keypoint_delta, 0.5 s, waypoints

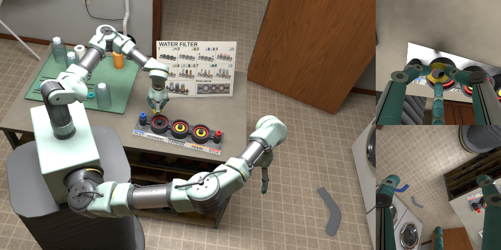R 325 1000 614, 0 100 0, -39 0 92, 142, tips 0 -82 147, 71 41 147, -71 41 147. L -33 1220 1078, -1 100 0, 84 0 54, 29, tips 0 21 146, 21 -11 147, -20 -11 147. Base. Camera 1321, 7 78 63, 100 -9 0

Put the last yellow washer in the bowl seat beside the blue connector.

R500500500 L515518460487500492512500508t500492496i487507494m513507494 B500500500
